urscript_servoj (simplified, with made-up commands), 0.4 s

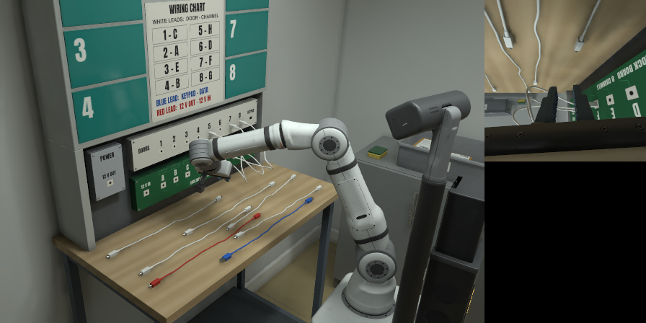R joints -24 20 88 -46 85 110, 589 62 111, 19 -71 -68, 97 25 0, 22. Torso joints 289. Base. Camera -236 1134 774, 52 -75 -41, -81 -58 2
servoj([-0.4236, 0.3469, 1.5397, -0.8103, 1.4749, 1.9137])
rq_move(204)
set_torso([0.289])
set_base([0.000, 0.000, 0.0000])

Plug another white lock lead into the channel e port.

servoj([-0.3800, 0.5552, 1.3900, -0.7671, 1.5544, 2.0781])
set_base([0.000, 0.000, -0.0001])
